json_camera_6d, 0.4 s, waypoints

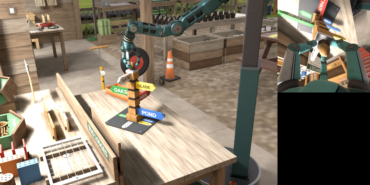R -45 -169 1789, 17 97 19, 74 0 -67, 46, tips 0 -31 153, 27 16 153, -27 15 153. Base. Camera 892, -5 -93 -38
{"arm": {"position": [-0.045, -0.169, 1.789], "rotation": [0.651, -0.261, 0.713, 0.738, 0.002, -0.674], "gripper": 0.046, "thumb": [0.000, -0.031, 0.153], "index": [0.027, 0.016, 0.153], "middle": [-0.027, 0.015, 0.153]}, "base": [0.000, 0.000, 0.000]}

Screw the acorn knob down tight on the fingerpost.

{"arm": {"position": [-0.046, -0.169, 1.788], "rotation": [0.062, -0.320, 0.946, 0.965, -0.224, -0.139], "gripper": 0.046, "thumb": [0.000, -0.031, 0.152], "index": [0.027, 0.016, 0.153], "middle": [-0.027, 0.015, 0.152]}, "base": [0.000, 0.000, 0.000]}
